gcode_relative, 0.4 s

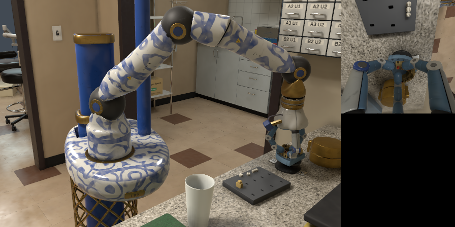R 343 472 60, -3 9 -100, -93 36 6, 18, tips 0 -18 133, 15 8 133, -15 8 133. Base. Camera 995 -148 463, -88 34 -32, 35 94 1

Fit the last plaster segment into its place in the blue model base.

G91 G1 X0.1 Y0.4 Z10.3 A0.0 B0.0 C0.0 S18.1
M100 (index) -0.9 0.4 -1.0
